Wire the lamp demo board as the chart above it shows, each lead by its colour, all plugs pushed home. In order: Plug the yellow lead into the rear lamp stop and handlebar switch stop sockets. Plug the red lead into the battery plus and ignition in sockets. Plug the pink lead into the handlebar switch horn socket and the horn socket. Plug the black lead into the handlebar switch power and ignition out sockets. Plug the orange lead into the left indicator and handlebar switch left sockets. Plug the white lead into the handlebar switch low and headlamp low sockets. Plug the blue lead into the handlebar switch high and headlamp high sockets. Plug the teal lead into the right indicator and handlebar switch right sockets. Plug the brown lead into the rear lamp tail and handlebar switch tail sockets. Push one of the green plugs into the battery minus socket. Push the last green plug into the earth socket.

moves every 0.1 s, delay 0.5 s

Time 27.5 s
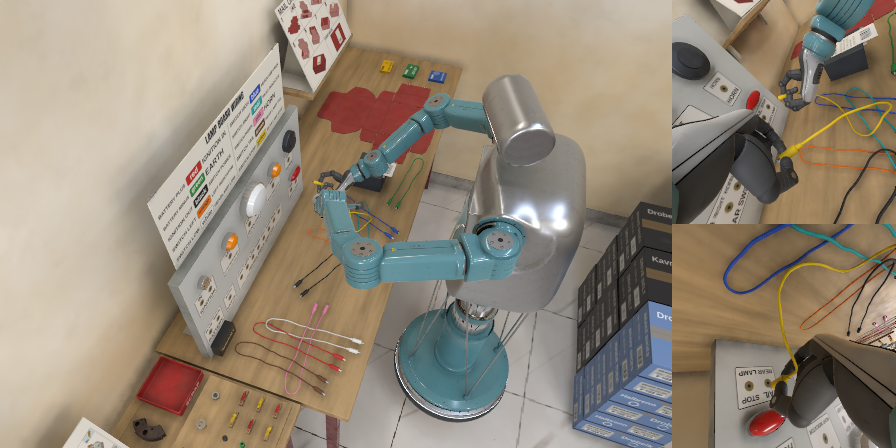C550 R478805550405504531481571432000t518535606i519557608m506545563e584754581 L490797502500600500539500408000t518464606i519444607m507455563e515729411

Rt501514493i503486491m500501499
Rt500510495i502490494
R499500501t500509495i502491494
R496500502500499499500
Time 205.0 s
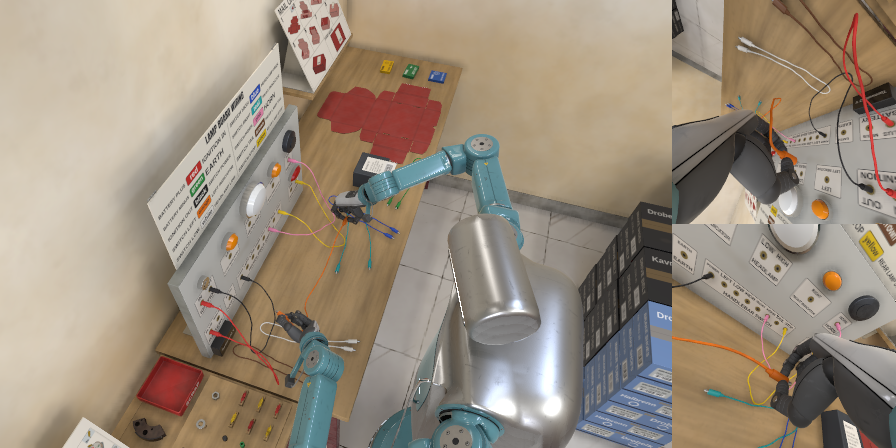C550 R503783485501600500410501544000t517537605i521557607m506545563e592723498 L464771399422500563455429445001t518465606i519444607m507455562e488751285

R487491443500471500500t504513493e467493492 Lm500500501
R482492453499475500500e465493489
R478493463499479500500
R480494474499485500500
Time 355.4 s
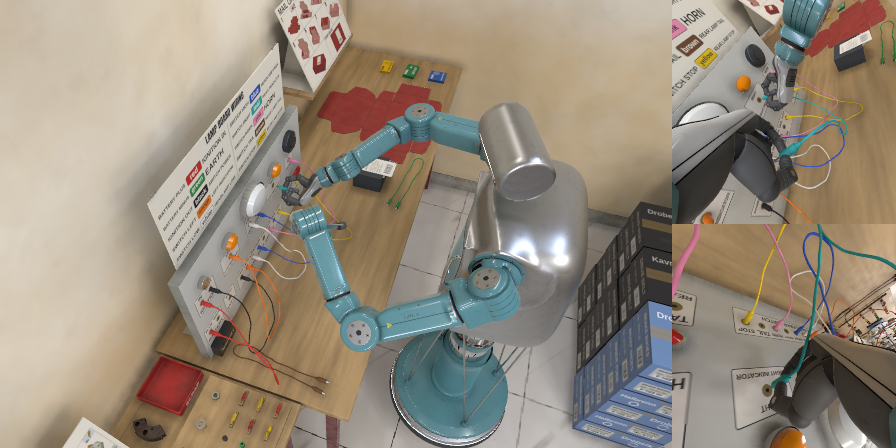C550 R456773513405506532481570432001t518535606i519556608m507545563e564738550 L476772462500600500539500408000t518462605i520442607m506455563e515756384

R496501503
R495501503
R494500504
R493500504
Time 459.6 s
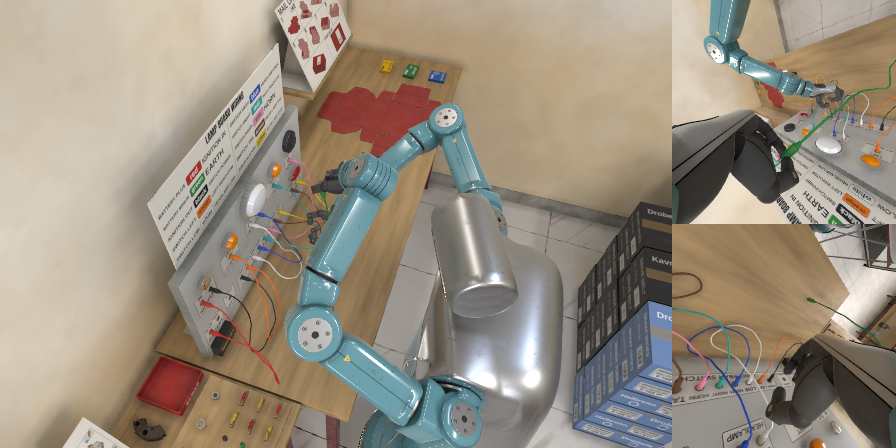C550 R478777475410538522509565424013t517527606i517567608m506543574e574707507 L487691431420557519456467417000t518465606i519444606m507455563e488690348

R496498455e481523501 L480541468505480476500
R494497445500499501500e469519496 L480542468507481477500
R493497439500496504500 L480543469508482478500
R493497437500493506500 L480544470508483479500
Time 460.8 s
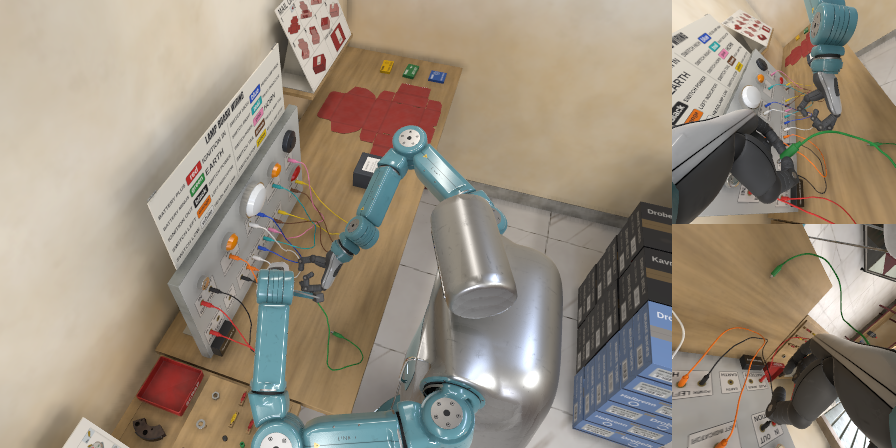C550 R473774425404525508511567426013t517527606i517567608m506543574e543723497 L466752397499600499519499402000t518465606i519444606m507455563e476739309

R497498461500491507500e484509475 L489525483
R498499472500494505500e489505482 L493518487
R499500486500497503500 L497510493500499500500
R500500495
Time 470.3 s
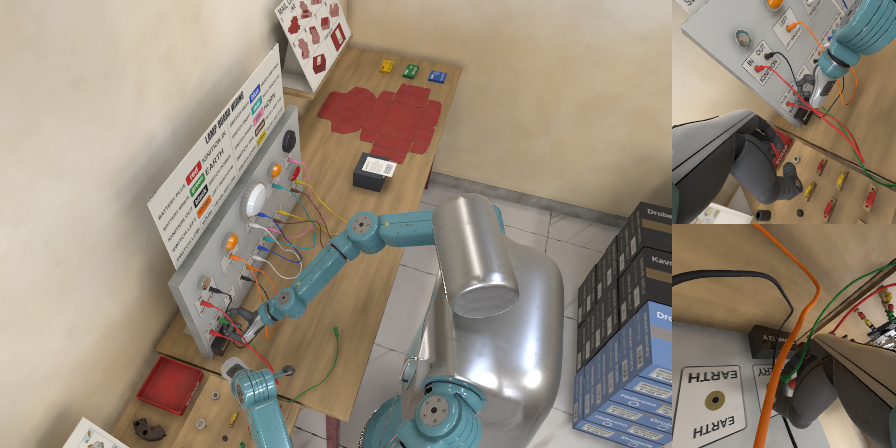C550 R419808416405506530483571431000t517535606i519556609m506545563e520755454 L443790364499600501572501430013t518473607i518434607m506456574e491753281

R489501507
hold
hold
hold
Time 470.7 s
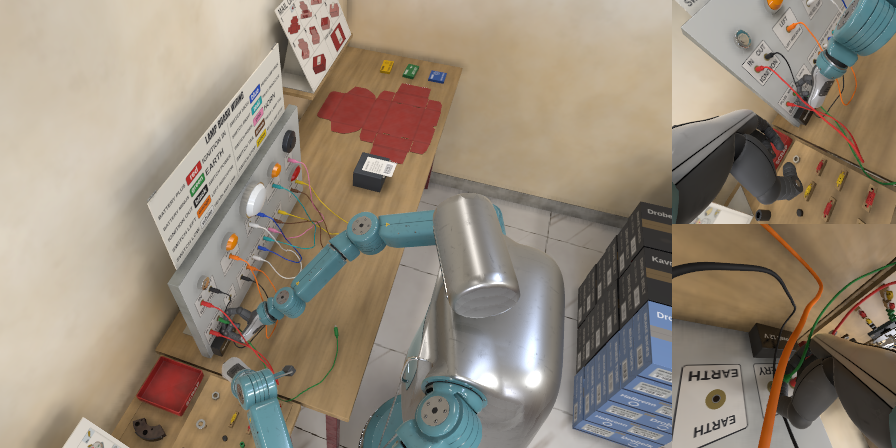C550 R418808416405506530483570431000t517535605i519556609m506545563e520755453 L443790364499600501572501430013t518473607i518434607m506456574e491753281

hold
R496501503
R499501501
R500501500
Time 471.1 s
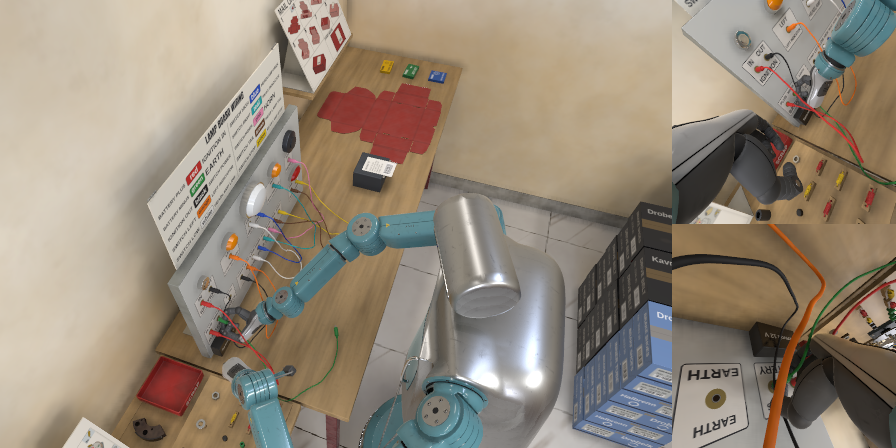C550 R417808417405506530483570431000t517534606i519555609m506545563e520755453 L443790364499600501572501430013t518473607i518434607m506456574e491753281

R501501499
hold
hold
L500499500497503500500
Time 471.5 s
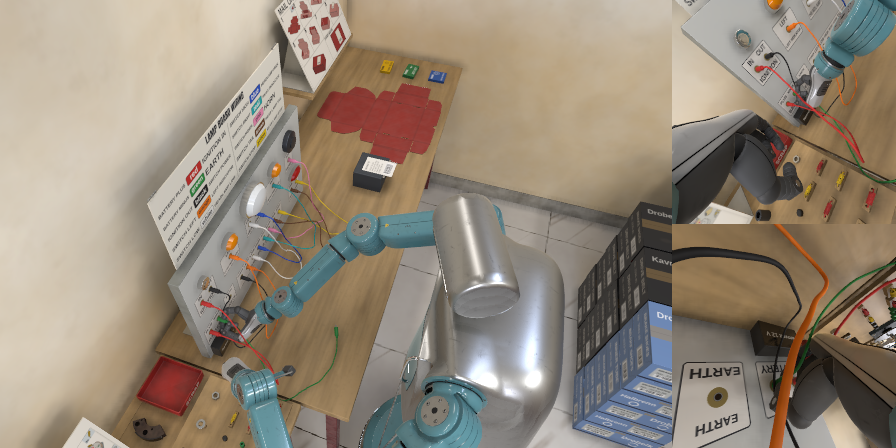C550 R417808417405506530483571431001t517534606i519555609m506545563e520755453 L443791364499600501572501430013t518473607i518434607m506456574e491753281

R501500499t502515492i503487490m500500502 L500498501495507501500
Rt501504497i500500496m500499507 L500497502491512502500
R503499498t501495500i499510499 L501496502487517504500
R512495490t501493500i499511500 L501496502483523507500
R523491482t500492501i498511501m500500502 L502496502482527509500
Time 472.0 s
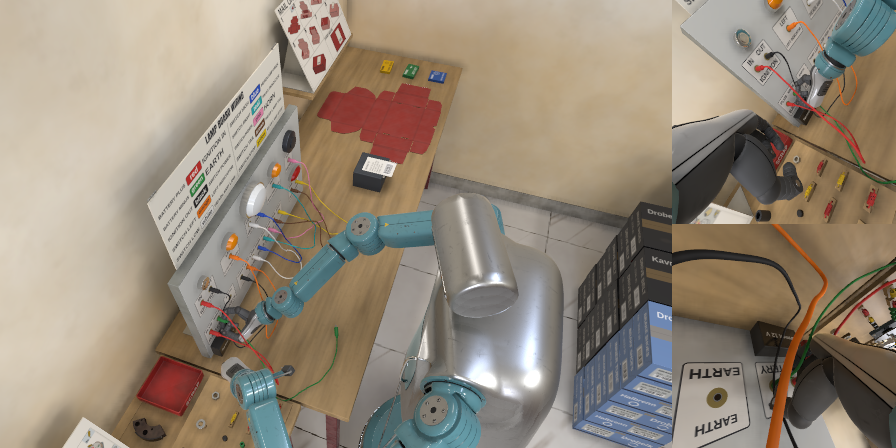C550 R417808417405506530483571431001t517534607i519555609m506545563e520755453 L443791364499600500571500430013t518473607i518434607m506456574e491753282

R533486476t500496500i500504500m500500502e503496515 L502496502482528510500
R540484474499502500500t500500499m500500506e502496513 L502496502483529512500
R542483477497507498500i500499500m500500505 L502496502485530513500
R540482482494512496500t500501500i500499500m500500502 L502496502486531514500
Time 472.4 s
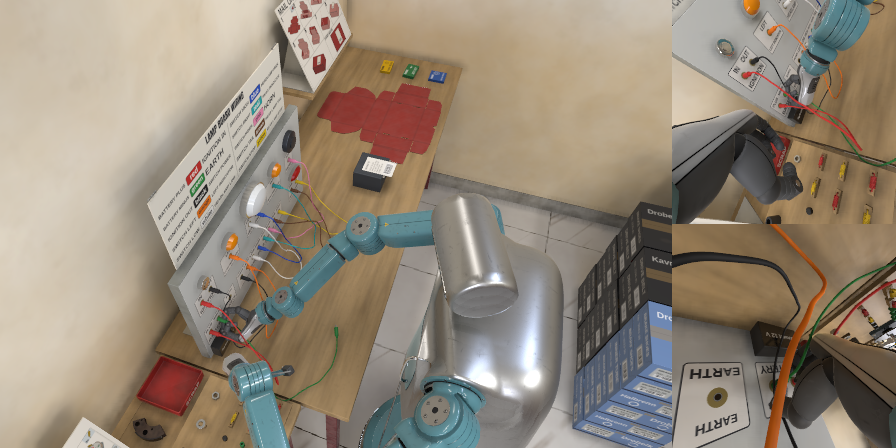C550 R418808416405506530483571431005t518532607i518560607m506543569e520755455 L442789364493599485555491417013t518473607i518434607m506456574e487751286

R538479487489521493500 L502496501488532516500
R536477492484528491500 L502496501489532517500
R538479499481532490500 L502497500491533517500
R539484509479534490500 L502497500493533518500
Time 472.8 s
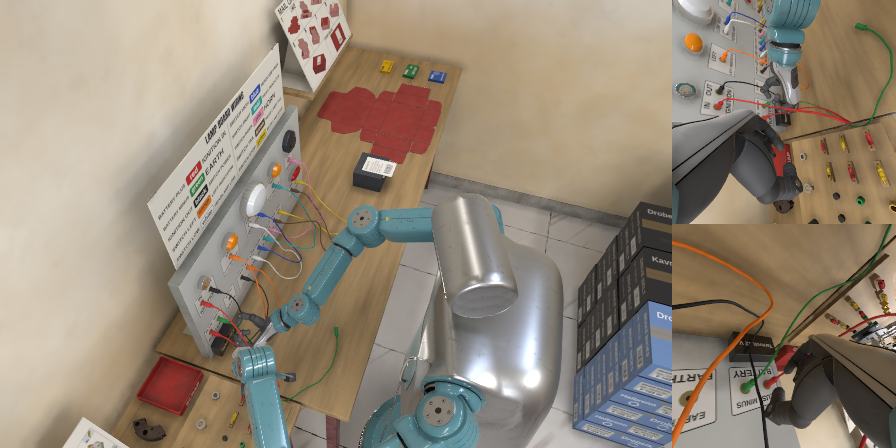C550 R433802406405507532482570431013t518527606i518567608m506543573e521754460 L442787364467589469519474405013t518473607i518434607m506456574e484747290

R540489516477534490500 L503498501495534518500
R540493520476533490500e510513507 L502498500496534518500e513491476
R539498523475532491500 L501498499497532517500
R538502524475531493500 L501497500499528514500
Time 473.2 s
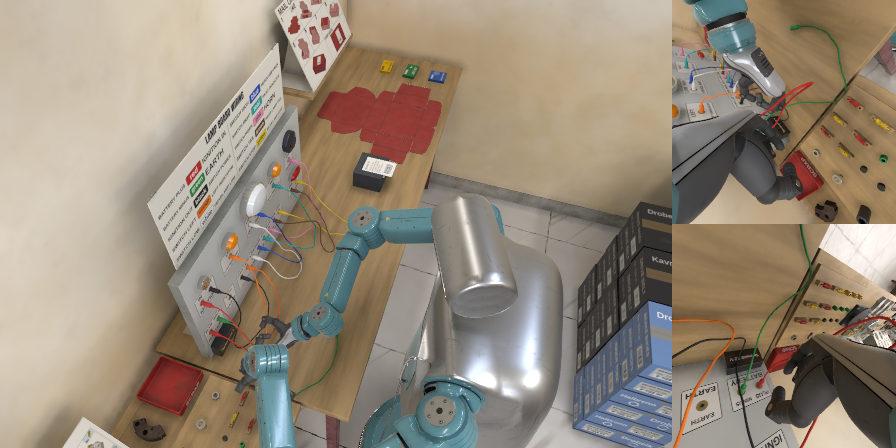C550 R451793402422526557466559427013t518528607i518566608m506543574e521756457 L442785365434572478483457411013t518473607i518434607m506456574e485745286

R537510524474530494500 L501499500499520509500
R535518523473528495500 L500499500500512506500
R531527521473526497500 L500499500500506503500
R527533518473525499500 L500499500500502501500
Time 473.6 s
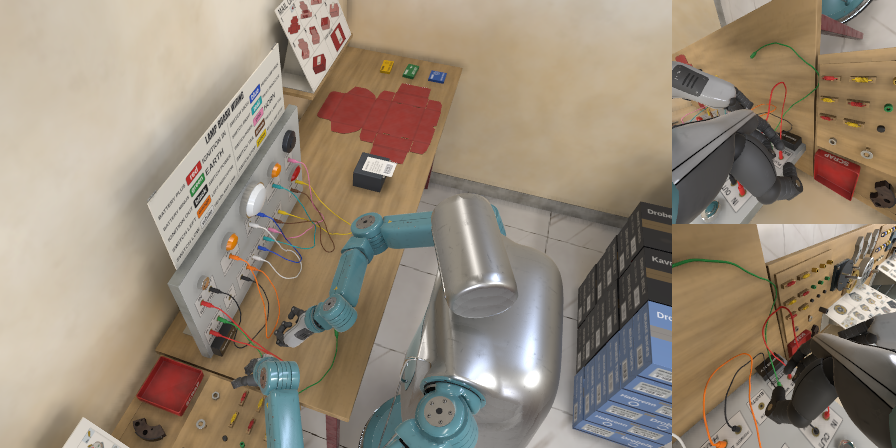C550 R469790410460558571439541432012t518528607i518566608m506543574e526762460 L442783366414550513456443431013t518473607i518434607m506456574e490742276

R522536514473523501500
R518537511473521502500 L500500500
R515534510477517503500
R513528508483513504500
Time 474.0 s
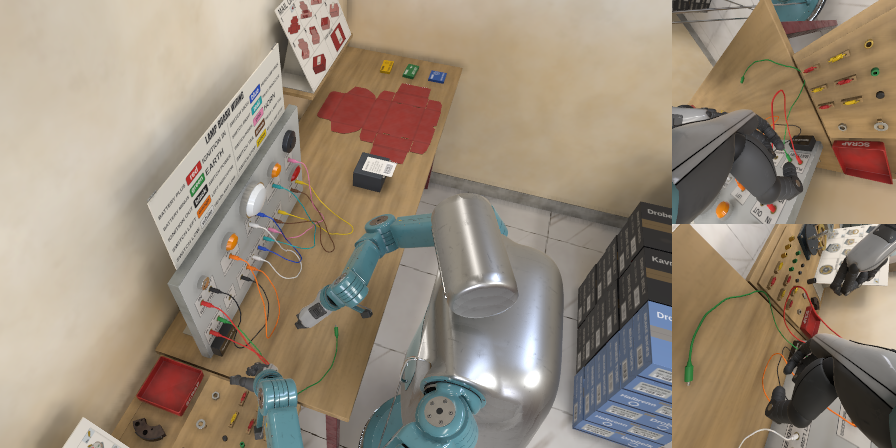C550 R486797419492585552417523450012t518528607i518566608m506543574e541775469 L442782367415539535447436444013t518473607i518434607m506456574e493741272

R510522505489508503500
R506516504494504501500
R503508502
R501502501
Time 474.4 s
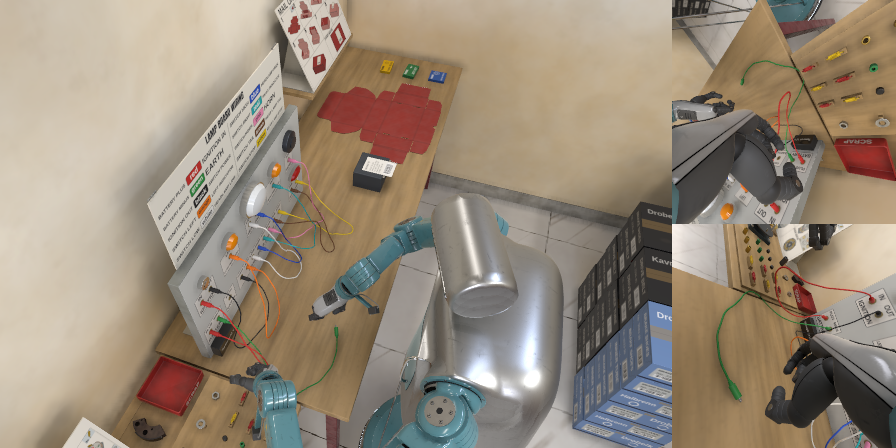C550 R496813423503599514404507474012t518528607i518566608m506543574e565784477 L442781367415539536447436444013t518473607i518434607m506456574e493741272

R500500500
hold
R500502500
R500510498500502501500
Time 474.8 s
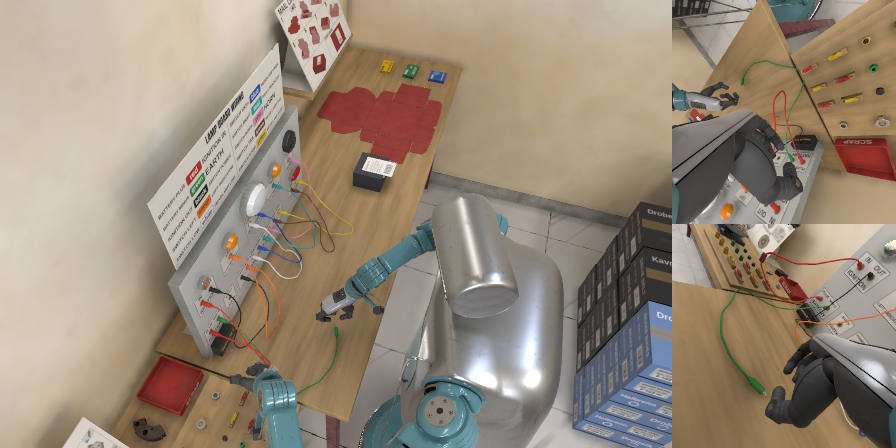C550 R499821425501600500401501484012t518528607i518566608m506543574e575786479 L442781367415539536447436444013t518473607i518434607m506456574e493741272

R500520496500504501500
R500525495500505500500
R500524496500505500500
R501520498e504504495
R501515499
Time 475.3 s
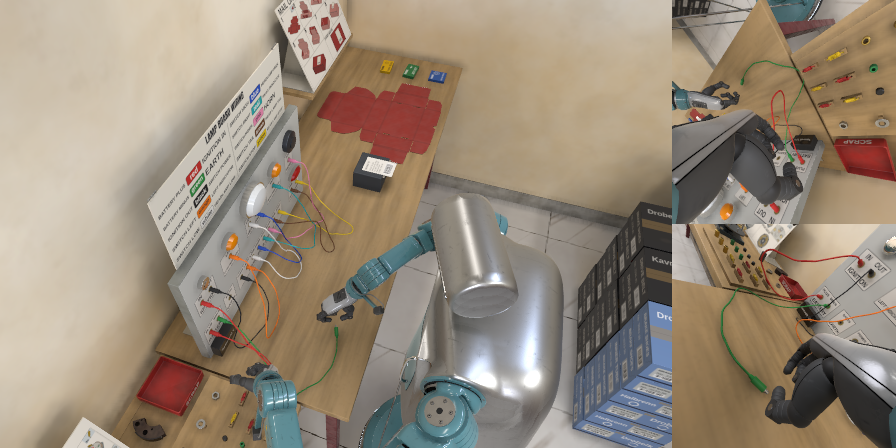C550 R499822425500600500401500484012t518528607i518566608m506543574e576786479 L442781367415539536447436444013t518473607i518434607m506456574e493741272

R500508501500501500500
hold
hold
Rt500504500i500496501
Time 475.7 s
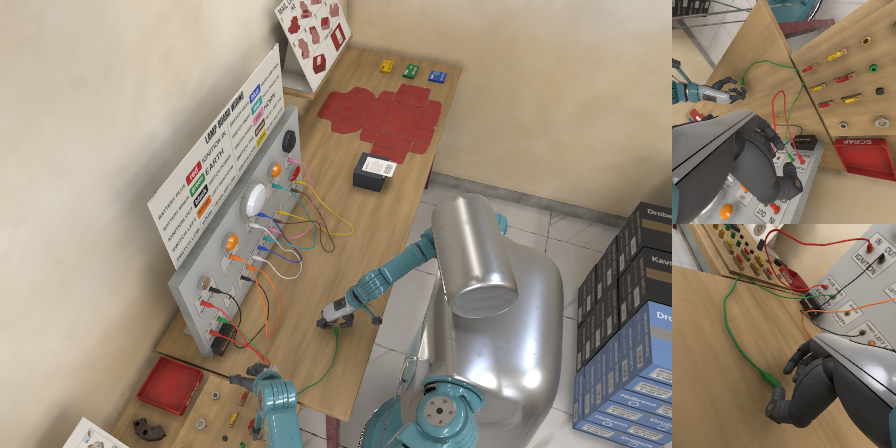C550 R499832423500600500400500491012t518528607i518566608m506543574e578789474 L442781367415539536447436444013t518473607i518434607m506456574e493741272

hold
Ri500496500
R501503500t500503500i500496500
Ri500496500
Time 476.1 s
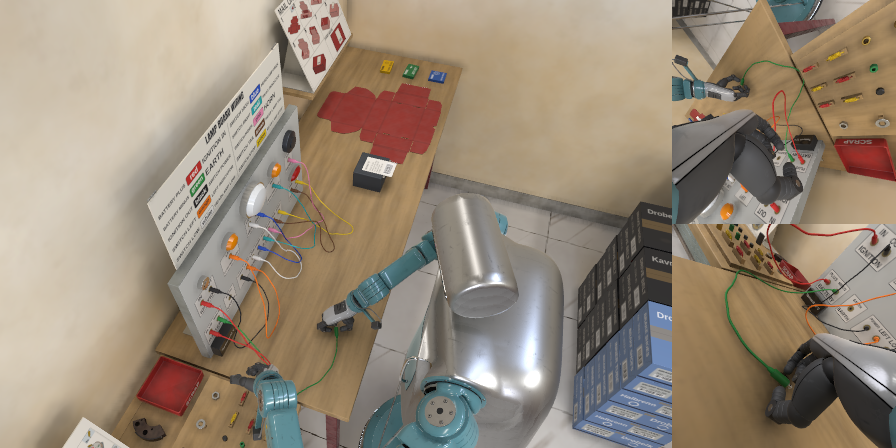C550 R499834423500600499400500492012t517527606i518566607m506543574e578789474 L442781367415539536447436444013t518473607i518434607m506456574e493741272

Ri500496501
Rt500503501i500496501
Ri500496501
Rt500503500i500496500
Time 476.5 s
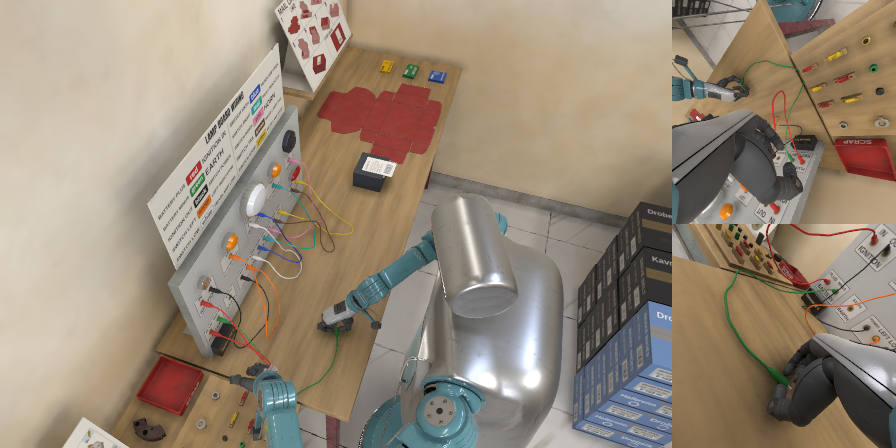C550 R499834423499600499400499492006t517531606i518562607m506543574e578789474 L442781367415539536447436444013t518473607i518434607m506456574e493741272

Rt500501499i500498499
Rt501507496i501493496m500500498
Rt502512493i503488493m500500497
R501499500t502514492i503487492m500500497
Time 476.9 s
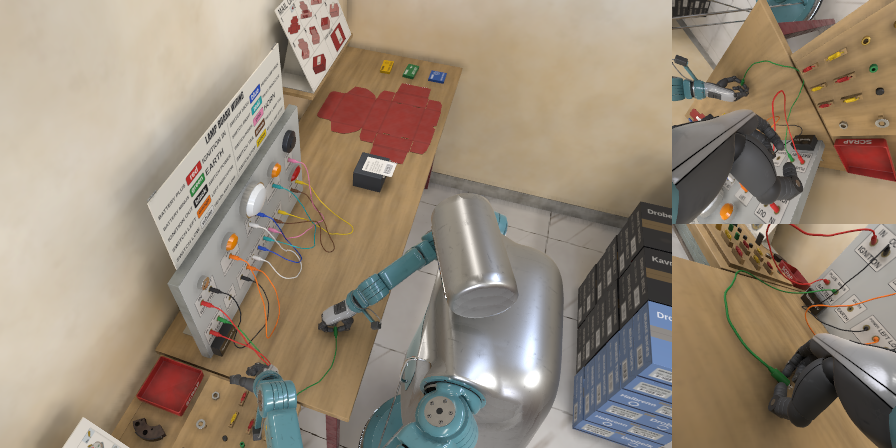C550 R499834423499600499400499492002t517534607i518558608m506543574e578790474 L442781367415539536447436444013t518473607i518434607m506456574e493741272

R501490500t502514493i501487493m500500497
R497478500500499500500m500500497 L504499506
R492468500500498500500m500500497 L511498517
R485460501500495500500m500500497 L518497531
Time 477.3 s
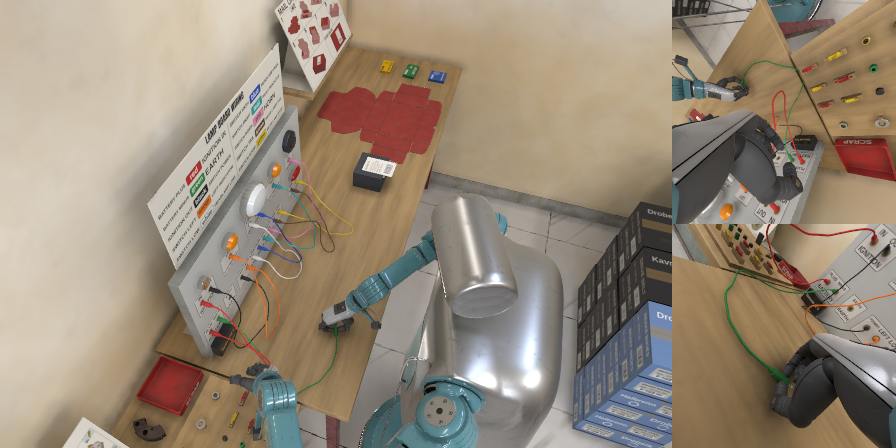C550 R499834423499600499400499492000t517535605i520557606m506543572e578790474 L442781367415539536447436444013t518473607i518434607m506456574e493741272

R478454500500490500500 L525496541500501500500
R475449500500487500500m500500497 L529495547501502502500
R478445500500485499500 L531495550503505504500
R485443505500484499500 L532495551504508506500
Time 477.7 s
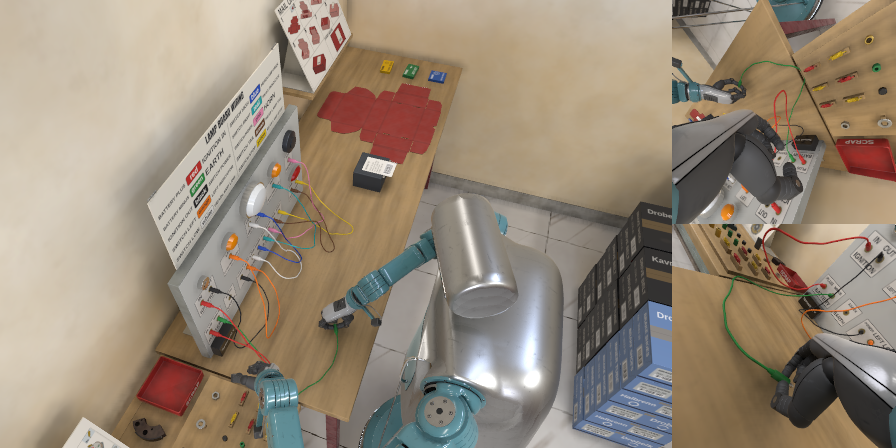C550 R498826423500600500400500491000t517536605i519556607m506543568e575788475 L444781370415539536447436444013t518473607i518434607m506456574e492742274

R491444513500484500500t503513493m500501498 L533494551505510508500
R496455527500484500500 L533494551506511509500
R498472543500484500500 L532495550506512509500
R494486549500484500500 L532495550506512509500
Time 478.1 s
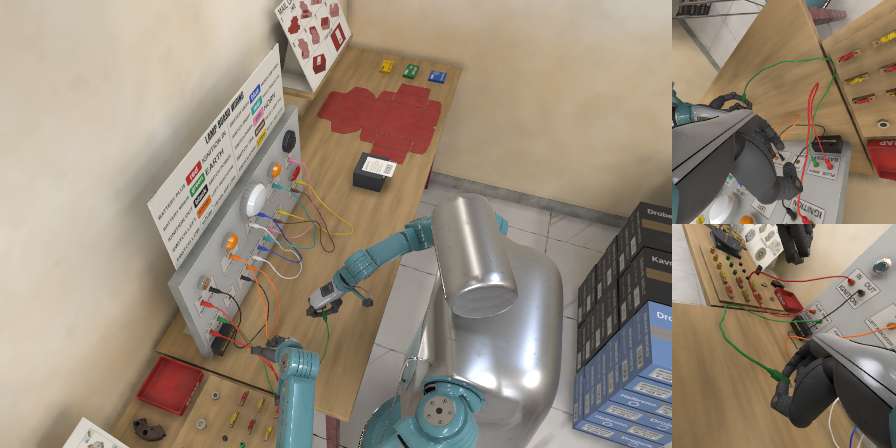C550 R488805423500600500404500473000t517536605i519556607m506543565e560781478 L456779390415536540447435445013t518473607i518434607m506456574e484748289

R488492545500485500500 L533494551506512509500
R485496535500487499500 L531495548506512508500
R485498525500491499500 L527496543506512508500
R490499515500495500500 L523497535505510507500
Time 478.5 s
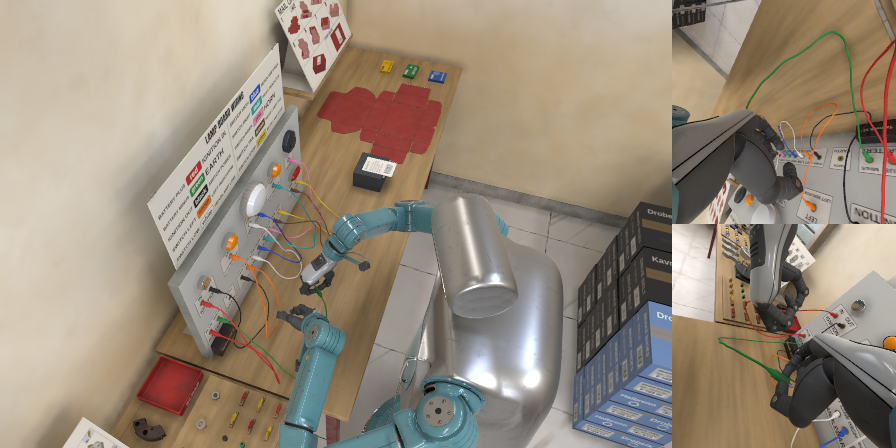C550 R486786434500600500413500451000t517536605i519556607m506544563e556769488 L470776413419521555447433448013t518473607i518434607m506456574e481755307

R496499506 L517497526503508505500
L511498516502505503500
L504499507
hold
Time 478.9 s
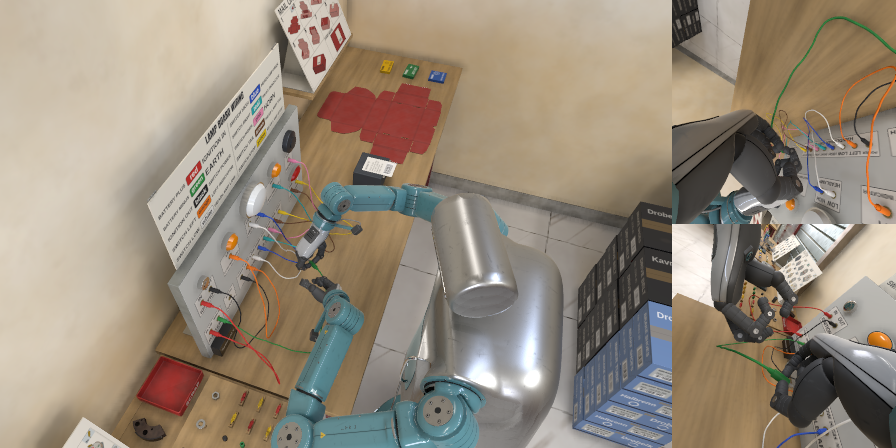C550 R480783450500600500424500435000t518536605i519556607m506544563e557763493 L483773434428506569447430452013t518473607i518434607m506456574e482760325

hold
hold
hold
L495509506501499501500
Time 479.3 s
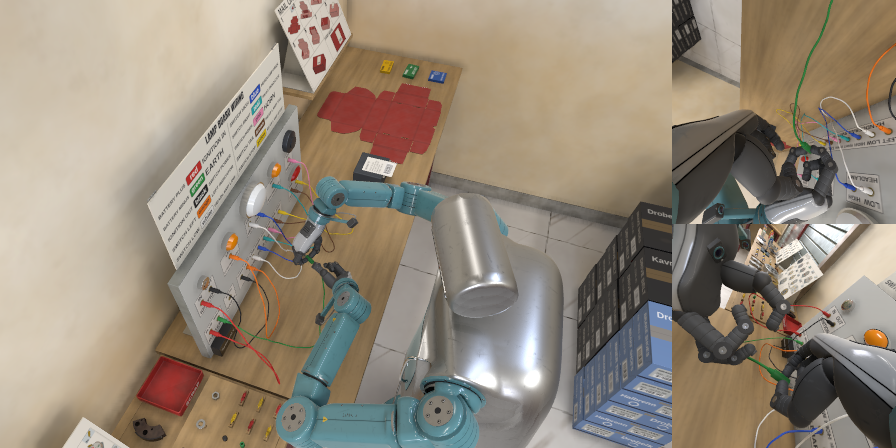C550 R479783452500600500425500434000t518536605i519556607m506544563e556763493 L489772442434500575447429453013t518473607i518434607m506456574e483761331

L490517512502498502500
L488519515503497503500
L487516515503498503500
L488510513502499502500
L490505510
Rt502513494i503486491m500501499 L494501506
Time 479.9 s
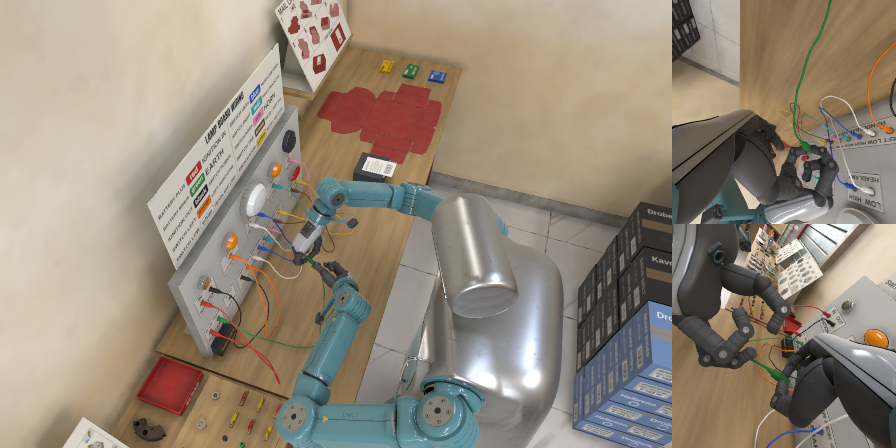C550 R479783451500600500425500434000t518536605i519556607m506544563e556763493 L487774444433499574448429452013t518473607i518434607m506456574e485763332

hold
hold
hold
Lt500495499i500505500
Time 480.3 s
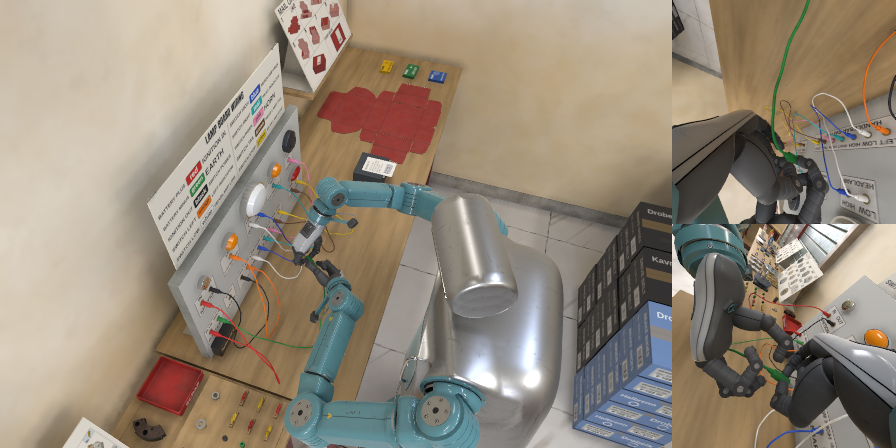C550 R479783451500600500425500434000t518536605i519556607m506544563e556763493 L482780450431494572452429448013t518473607i518434607m506456574e487766336

hold
hold
Lt500498500i501505500
hold
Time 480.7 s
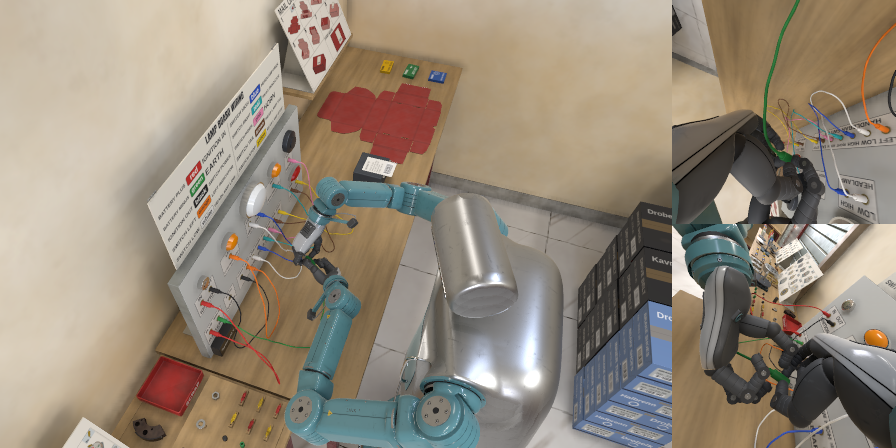C550 R479783451500600500425500434000t517536605i519556607m506545562e556763493 L481780451431494572452429448013t518473607i518434607m506456574e487765336

Lt500498500i501505500
Lt500497500i500505500
Li499500500
R500500500500499500500 Lt500498499i500503498
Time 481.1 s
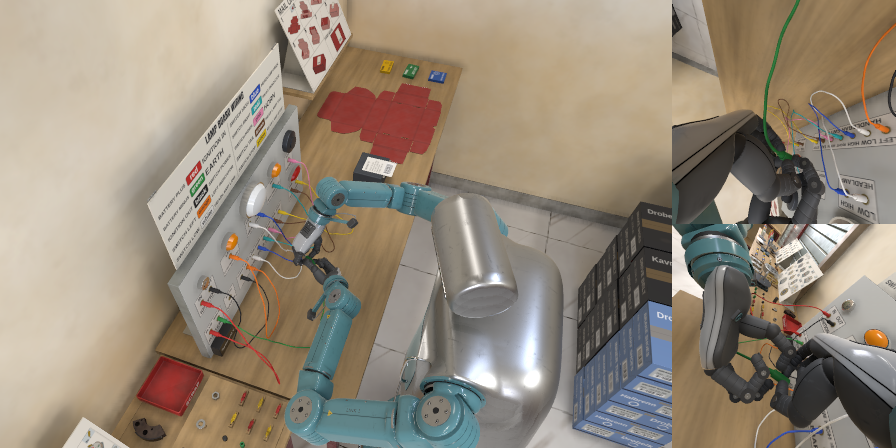C550 R479783451500600500425500434000t517536605i519556607m506545562e556763493 L481780451431494572452429448005t518468606i518439608m506456574e487765336

Lt501491495i502510494m500500497
Lt502485490i504517489
Lt502483489i504517488m500500497
Lt502482489i504519488m500500497
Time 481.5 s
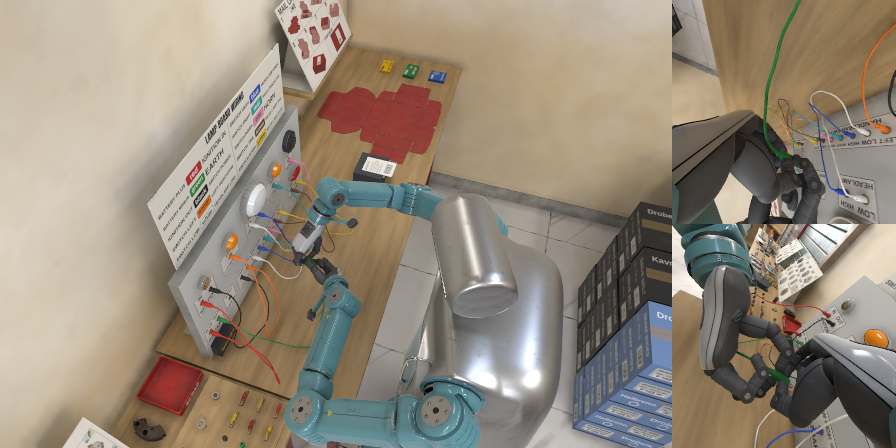C550 R479783451500600500425500434000t517536605i519556607m506545562e556763493 L481780451431494572452429448002t518466607i518442608m506456574e487765336

Lm500500497
Lm500500497
Lm500500497
hold
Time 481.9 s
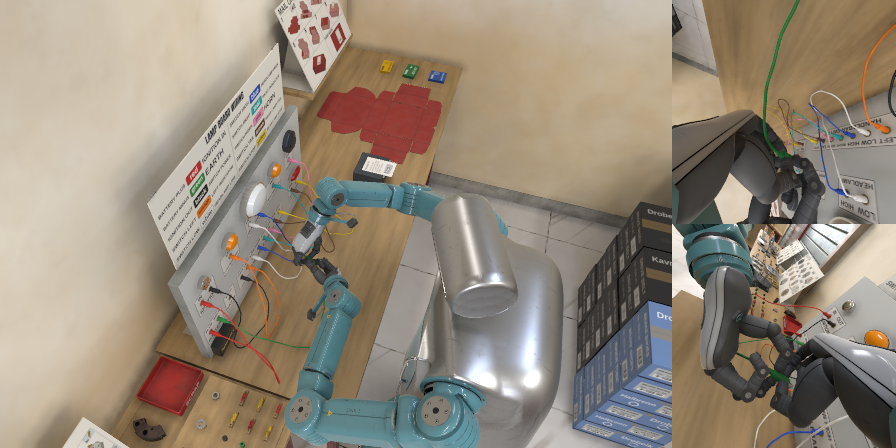C550 R479783451500600500425500433000t517536605i519556607m506545562e556763493 L481780451431494572452429448000t518465606i518443608m506456571e487765336

Rt501506497i501492496 Lm500500497
Rt500499500i500499500
Ri500501500 Li504519487m500500497
Rt500499500i500501500
Rt500498501i500502499
Rt500497500i500502499 L500500500m500499499
